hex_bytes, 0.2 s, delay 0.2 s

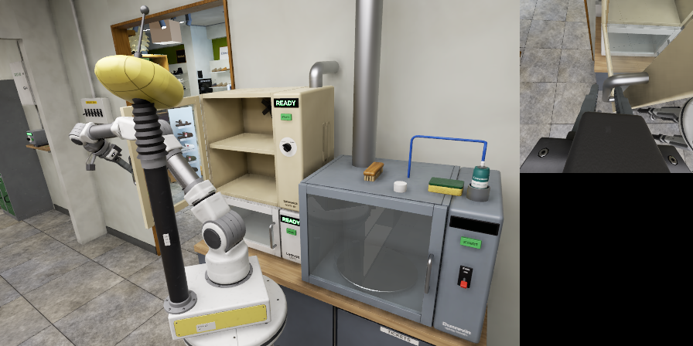R -545 355 1197, 41 76 50, 77 0 -64, 26. Camera 421, -2 32 95, 100 7 0

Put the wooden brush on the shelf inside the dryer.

73A7F6748800800800ADA
